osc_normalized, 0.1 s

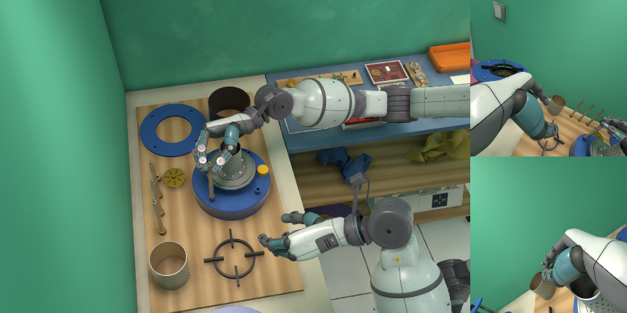R 873 -230 1026, 30 91 -29, 95 -31 1, 4, tips 23 46 153, 31 69 154, 6 72 154. L 733 -14 1079, 49 -59 -64, -77 -64 0, 31, tips 21 -23 153, 22 -94 155, 9 -55 93. Base. Camera 852 490 2049, -3 -59 -81, -100 7 -1

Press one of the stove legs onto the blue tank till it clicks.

[0.001, 0.001, -0.012, 0.000, 0.000, 0.000, 1.00, 0.000, 0.000, 0.000, 0.000, 0.000, 0.000, 0.000, 0.000, 0.000, 0.000, 0.000, 0.000, 0.000, 0.000, 0.000, 0.48, 0.000, 0.000, 0.000, 0.000, 0.000, 0.000, 0.000, 0.000, 0.000, 0.000, 0.000, 0.000]
